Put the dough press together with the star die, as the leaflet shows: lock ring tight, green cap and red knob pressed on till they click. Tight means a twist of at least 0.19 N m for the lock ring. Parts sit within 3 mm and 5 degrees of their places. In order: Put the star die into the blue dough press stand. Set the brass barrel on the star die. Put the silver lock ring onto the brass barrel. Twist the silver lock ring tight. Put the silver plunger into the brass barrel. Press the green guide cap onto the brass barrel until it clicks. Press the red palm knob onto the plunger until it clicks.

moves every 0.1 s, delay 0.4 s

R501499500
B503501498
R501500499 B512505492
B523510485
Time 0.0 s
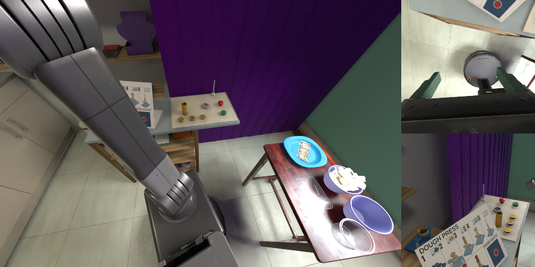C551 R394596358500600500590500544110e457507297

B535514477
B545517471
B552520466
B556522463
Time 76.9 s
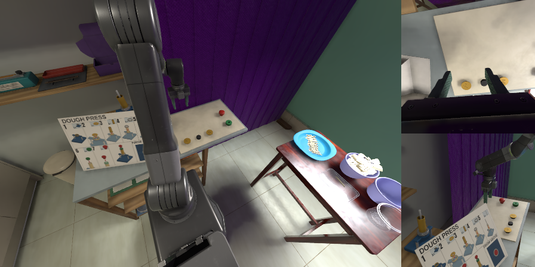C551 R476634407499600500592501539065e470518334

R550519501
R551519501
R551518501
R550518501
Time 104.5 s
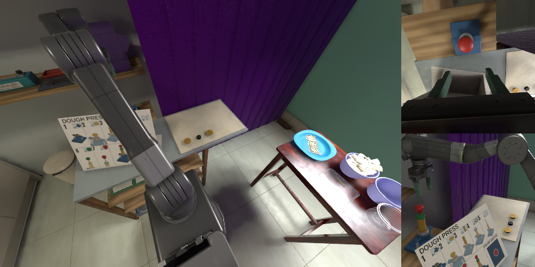C551 R379593418500600500592500539066e428535339

hold
hold
hold
hold
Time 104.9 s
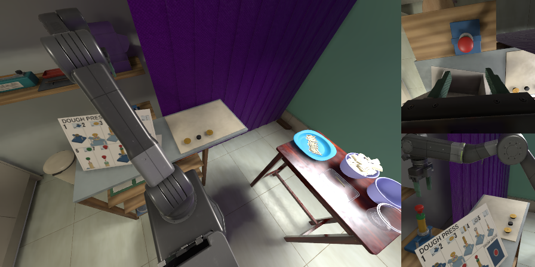C551 R379593418500600500592500539066e428535339

hold
hold
hold
hold
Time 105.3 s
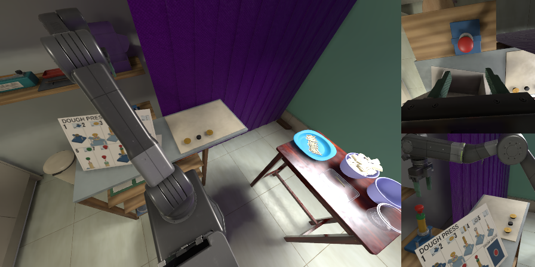C551 R379593418500600500592500539066e428535339

done
